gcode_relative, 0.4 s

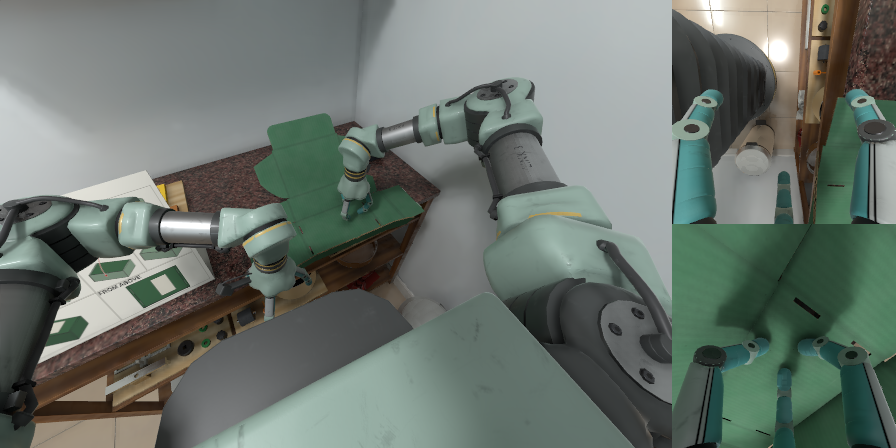R 522 -281 835, 1 0 -100, -99 -13 -1, 38, tips 0 -28 145, 22 14 144, -23 14 144. L 328 15 870, -1 14 -99, 81 58 7, 142, tips 0 82 147, 70 -41 147, -70 -41 147. Base. Head -24 51. Camera 92 -32 1388, 57 -25 -78, -41 -91 0

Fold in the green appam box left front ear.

T1 G91 G1 X0.1 Y0.3 Z0.0 A0.0 B0.0 C0.0 S47.8
T2 G91 G1 X55.4 Y5.6 Z-1.0 A0.0 B0.2 C-2.2 S142.1
